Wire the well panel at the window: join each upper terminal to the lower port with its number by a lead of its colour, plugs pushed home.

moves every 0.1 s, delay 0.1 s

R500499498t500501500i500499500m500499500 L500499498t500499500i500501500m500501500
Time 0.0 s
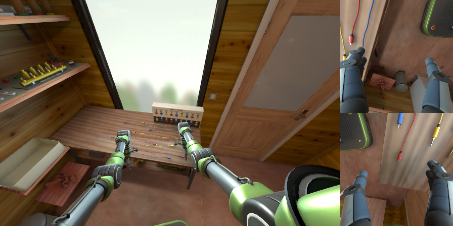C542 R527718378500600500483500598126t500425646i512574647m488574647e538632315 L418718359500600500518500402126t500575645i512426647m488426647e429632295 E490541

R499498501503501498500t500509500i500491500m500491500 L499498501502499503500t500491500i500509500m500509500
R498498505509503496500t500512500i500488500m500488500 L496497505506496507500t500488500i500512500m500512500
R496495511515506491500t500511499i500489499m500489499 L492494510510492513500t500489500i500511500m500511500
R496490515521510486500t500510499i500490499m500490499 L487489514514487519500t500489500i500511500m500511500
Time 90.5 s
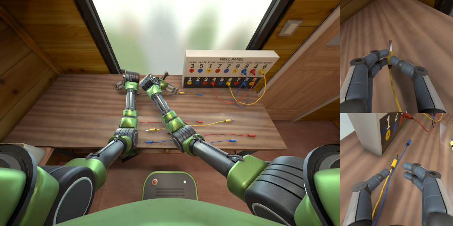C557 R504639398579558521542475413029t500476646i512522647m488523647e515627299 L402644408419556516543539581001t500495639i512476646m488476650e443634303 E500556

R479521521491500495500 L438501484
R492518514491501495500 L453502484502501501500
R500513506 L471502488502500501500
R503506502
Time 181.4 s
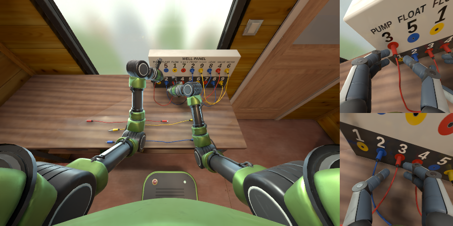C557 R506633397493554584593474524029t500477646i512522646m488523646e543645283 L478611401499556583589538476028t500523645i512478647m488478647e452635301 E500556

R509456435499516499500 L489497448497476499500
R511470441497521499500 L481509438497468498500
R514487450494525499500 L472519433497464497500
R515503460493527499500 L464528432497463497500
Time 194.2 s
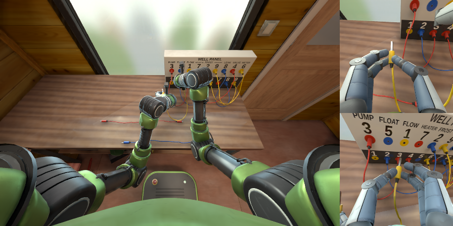C557 R519607386516561578597474501009t500494645i512524647m488515648e540639294 L493620366491557582599511504004t500498643i512475646m488479650e454650269 E500556

R525509528503485501500 L523540565494508501500
R519512518503489502500 L513542563494505501500
R511513509504494501500 L505538554496503500500
R504512502503497501500 L500531543
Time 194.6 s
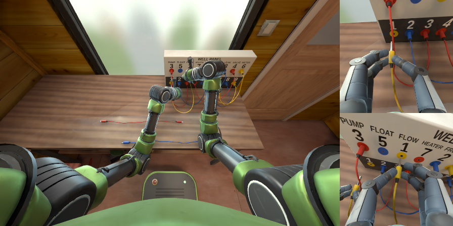C557 R526608396501559581595474518009t500494645i512524647m488515648e548637299 L503629383499561579599512492004t500498643i512475646m488479650e457646280 E500556

R501509499 L497520527
R499504498
R499501498501500500500
hold
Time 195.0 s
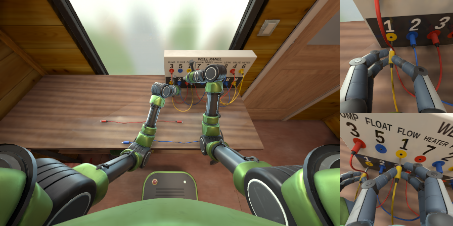C557 R528612398497557582594475521009t500494645i512524647m488515648e549639296 L503639397500563577599511490004t500498643i512475646m488479650e458644285 E500556

hold
R500499499
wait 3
R500500503 L500499503499499500500
R499501508500501500500 L500499507498498500500
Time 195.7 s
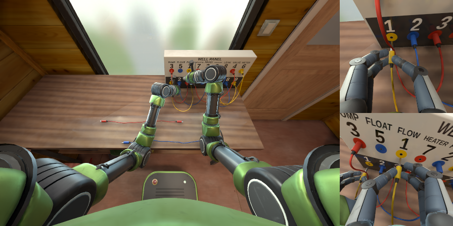C557 R528613398497556583594475521009t500494645i512524647m488515648e549639296 L503639397500563577599511490004t500498643i512475646m488479650e458644285 E500556

R499501510 L500499509
R499501510 L500499510499498500500
R500500511 L499499511
R500499511 L499499511
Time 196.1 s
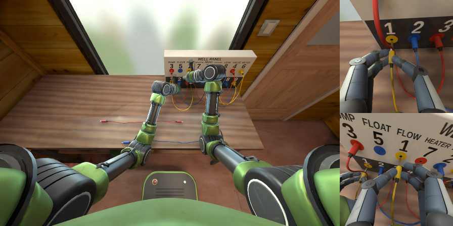C557 R528613401498556583595475520009t500494645i512524647m488515648e549638297 L503639400499565576599511492004t500498643i512475646m488479650e458642288 E500556

R500499509 L499499509
L500499505
hold
hold
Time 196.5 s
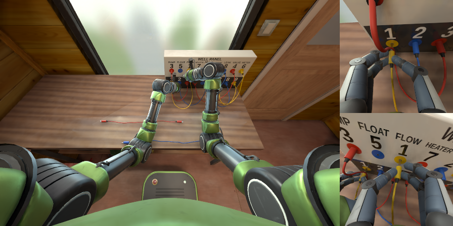C557 R528613404498556583595475520009t500494645i512524647m488515648e549637299 L503639403498565576599511493004t500498643i512475646m488479650e459641290 E500556

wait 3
R499499499
hold
hold
R499499502 L500499502
R499499505 L500499505
